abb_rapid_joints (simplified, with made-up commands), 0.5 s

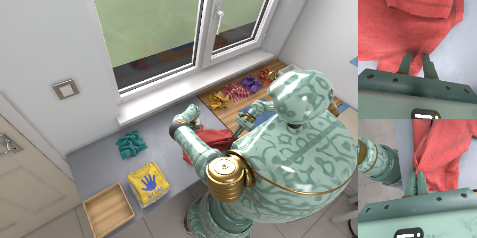R joints 19 62 -54 116 -110 58 106, 282 -184 83, -7 64 -76, 100 0 -10, 4. L joints 72 -2 -114 52 -115 69 6, 479 8 14, 0 0 -100, 57 82 0, 27. Torso joints 386. Base. Camera -31 490 1049, 49 -37 -79, -55 -83 5
T_ROB_R: MoveAbsJ [18.7,62.3,-54.1,115.7,-109.5,57.7,106.0], v10, fine, tool0;
T_ROB_R: g_MoveTo 3.8;
T_ROB_L: MoveAbsJ [72.1,-1.9,-113.7,52.0,-114.7,69.2,6.2], v10, fine, tool0;
T_ROB_L: g_MoveTo 27.3;
Set_torso [385.7];
Set_base [0.0,0.0,0.0];

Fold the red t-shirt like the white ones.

T_ROB_R: MoveAbsJ [18.7,62.3,-54.1,115.7,-109.6,57.8,106.1], v10, fine, tool0;
T_ROB_R: g_MoveTo 6.3;
T_ROB_L: MoveAbsJ [71.8,-2.5,-114.1,52.1,-115.4,69.0,7.5], v20, fine, tool0;
T_ROB_L: g_MoveTo 16.3;
Set_base [0.2,0.0,0.0];
